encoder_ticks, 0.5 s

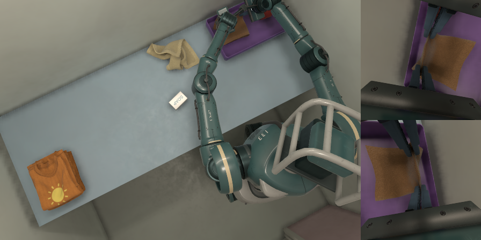R joints 76 9 -65 31 74 -65 -88, 712 -114 873, 34 29 -89, 89 19 41, 5. L joints 84 -3 -96 36 83 -53 -40, 693 -22 877, 45 -22 -87, -89 -19 -41, 7. Torso joints 358. Base. Camera 129 351 2061, 13 -4 -99, -25 -97 0
2917,2148,1311,2404,2887,1308,1051,5,3006,2018,954,2459,2994,1445,1596,7,358,0,0,2048

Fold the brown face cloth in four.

2881,2159,1324,2404,2880,1390,1016,5,2977,1983,931,2411,2945,1510,1606,5,358,0,0,2048
